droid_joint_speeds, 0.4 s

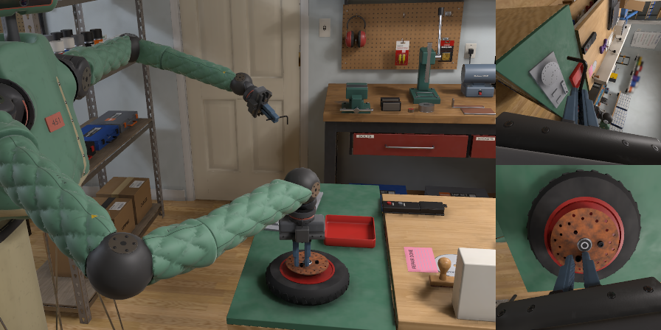R joints 66 39 -76 96 -109 90 -38, 808 -172 84, 0 0 -100, 100 4 0, 15. L joints -8 91 -6 109 -41 26 23, 717 531 252, 63 -60 -48, 28 -40 87, 4. Torso joints 811. Base. Camera 798 -1341 809, -9 93 -37, 100 9 -4

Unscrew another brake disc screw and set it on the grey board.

[-0.14, -0.04, 0.20, -0.01, -0.09, 0.13, 2.04, 0.87, 0.00, 0.00, 0.00, 0.00, -0.01, 0.00, 0.00, 1.00, 0.000, 0.000, 0.000, 0.000]
